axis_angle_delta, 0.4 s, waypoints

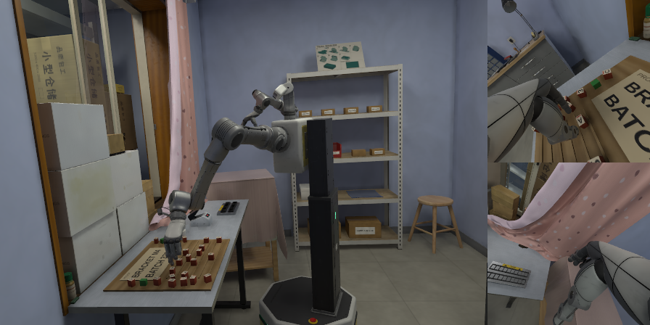R 407 -239 484, 0 0 -100, 100 0 0, 104, tips 9 -10 133, 25 112 135, 7 113 135, -11 113 131. L 303 789 70, -1 -1 -100, 37 -93 0, 17, tips 15 -27 134, 16 -73 136, 7 -47 80, -11 -44 72. Base. Camera -474 1725 598, 43 -89 -14, -90 -42 -7

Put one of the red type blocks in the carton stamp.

right position: 0.0 0.0 0.0; rotation: 0.08 -1.00 -0.04 0.1; thumb: 0.0 0.0 0.0
left position: 0.7 0.5 -3.5; rotation: 0.46 -0.21 0.86 1.1; gripper: 1.7; thumb: 0.0 0.1 0.0; index: 0.0 0.0 0.0; middle: 0.0 0.1 0.0; ring: 0.0 0.0 0.0
base: 0.0 0.0 0.0
